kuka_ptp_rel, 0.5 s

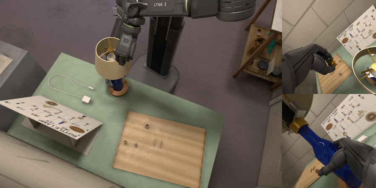R joints -4 -7 -2 56 124 -46 -57, 432 3 132, 24 97 -6, 97 -24 3, 76, tips 12 -5 104, 18 84 106, 3 83 105, -11 84 102, -24 83 89. L joints 123 30 -122 126 67 -72 111, 466 91 467, 0 0 -100, -98 -20 0, 16, tips 13 -23 104, 20 -53 106, 5 -51 105, -8 -36 47, -18 -35 43. Torso joints 931. Base. Camera 789 371 1126, -33 -20 -92, -56 83 2

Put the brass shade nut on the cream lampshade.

R: PTP_REL {A1 0.01, A2 -0.02, A3 -0.05, A4 0.06, A5 -0.05, A6 0.11, A7 0.05}
R: GRIP(76.7)
L: PTP_REL {A1 1.98, A2 -17.70, A3 1.00, A4 -4.09, A5 5.19, A6 2.11, A7 10.13}
L: GRIP(1.6)
